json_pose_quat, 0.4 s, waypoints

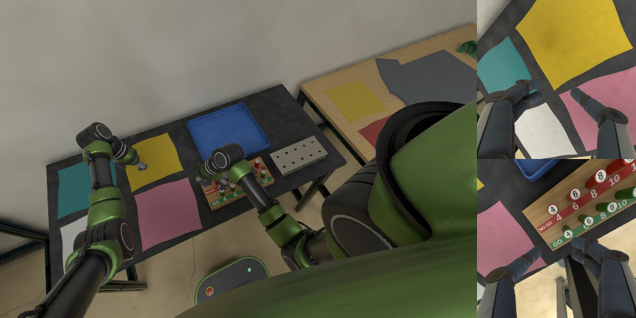R 452 -93 144, 0 -2 -100, -47 -88 2, 45, tips 0 -32 146, 12 31 146, -12 30 147. L 666 175 153, 25 14 -96, -58 -77 -27, 44, tips 0 31 145, 12 -30 147, -12 -30 147. Base. Camera 95 -29 945, 45 -22 -86, -43 -90 0
{"right": {"position": [0.452, -0.093, 0.144], "rotation": [0.009, 0.970, -0.243, 0.002], "gripper": 0.045, "thumb": [0.000, -0.032, 0.146], "index": [0.012, 0.031, 0.146], "middle": [-0.012, 0.030, 0.147]}, "left": {"position": [0.666, 0.175, 0.153], "rotation": [0.109, -0.936, 0.319, -0.097], "gripper": 0.044, "thumb": [0.000, 0.031, 0.145], "index": [0.012, -0.030, 0.147], "middle": [-0.012, -0.030, 0.147]}, "base": [0.000, 0.000, 0.000]}

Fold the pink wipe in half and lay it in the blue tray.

{"right": {"position": [0.414, 0.077, 0.143], "rotation": [0.000, 0.996, -0.094, 0.000], "thumb": [0.000, -0.031, 0.146], "index": [0.012, 0.030, 0.146]}, "left": {"position": [0.625, 0.141, 0.149], "rotation": [0.047, -0.988, 0.138, -0.053], "gripper": 0.045, "index": [0.012, -0.031, 0.147], "middle": [-0.012, -0.031, 0.147]}}
